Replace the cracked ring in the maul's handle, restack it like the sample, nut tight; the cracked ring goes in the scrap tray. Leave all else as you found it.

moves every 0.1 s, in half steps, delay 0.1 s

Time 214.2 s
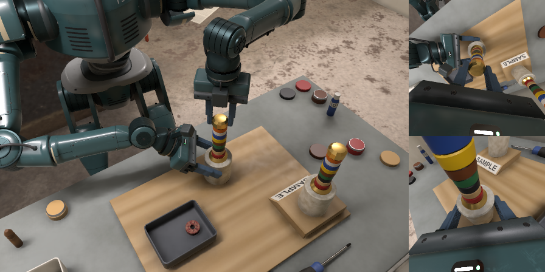C549 R514683387585553500501500400072e394653371 L512645387500600500599500489041e553603448

L500498500500404500500
L500498500500396500500e499484504
L500500500500392500500
L500500500498394500500
L500500500498394500500
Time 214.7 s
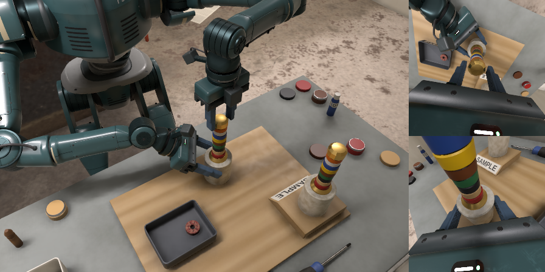C549 R514683387585553501501500400072e394653371 L512645387500600500572500569045e553601449

L500500500500394500500
L500500500500392502500
L500500500500392500500e499486504
L500500502500394500500
L500500500498394500500
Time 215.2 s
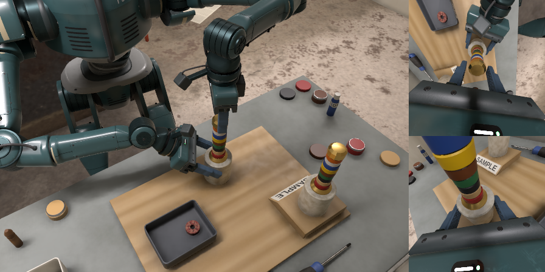C549 R514683387585553501501500400072e394653371 L513645387500600500480500598045e553599449

L500500500498392500500
L500500500500392500500e499490504
L500500500500392500500
L500500500498394500500
L500500500498392500500e498486504
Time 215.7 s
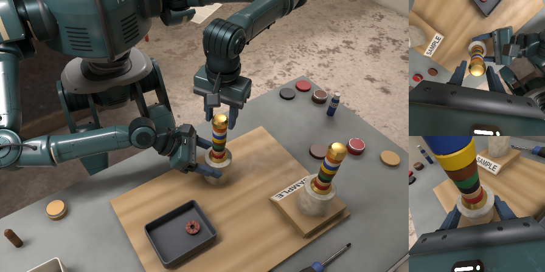C549 R514683387585553501501500400072e394653371 L512645387500600500407500536045e553597450

L500500500500392502500
L500498500500392502500
L500500500500394500500
L500500500500394500500e496484501
L500500500500392500500
